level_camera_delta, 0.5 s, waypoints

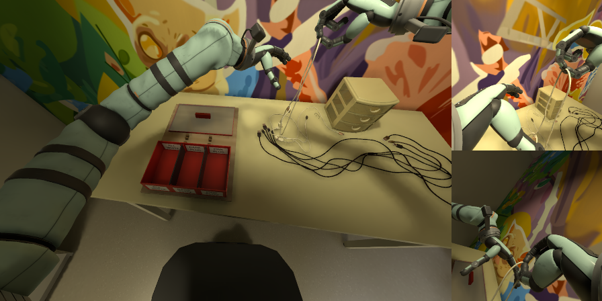R 199 149 383, -55 80 24, -54 -56 63, 0, tips 14 33 91, 16 44 92, 6 38 52. L 155 232 396, 77 57 -28, -37 5 -93, 81, tips 13 24 95, 18 -102 96, 4 -103 97. Base. Head 2 44. Camera 532, -1 84 55, 100 1 0

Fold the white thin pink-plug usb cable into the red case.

R500500500t502509495i502492495m500500500 L526557501489494487500t500500500i500500500m500499500 B500500500 E499499
